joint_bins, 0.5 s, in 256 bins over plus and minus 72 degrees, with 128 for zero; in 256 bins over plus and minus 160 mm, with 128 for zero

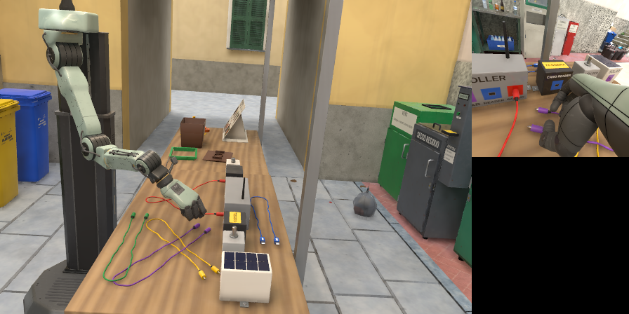R joints -50 26 74 22 -62 3, 432 593 62, -31 26 -91, 62 78 2, 9, tips 22 36 128, 23 77 130, 8 52 89, -14 48 79. Torso joints 690. Base. Camera 1723 696 697, -96 3 -29, 1 100 7

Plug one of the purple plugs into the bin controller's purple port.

129 129 121 133 131 121 22 128 128 128 128 128 128 128 128 128 128 128 128 128 128 128 128
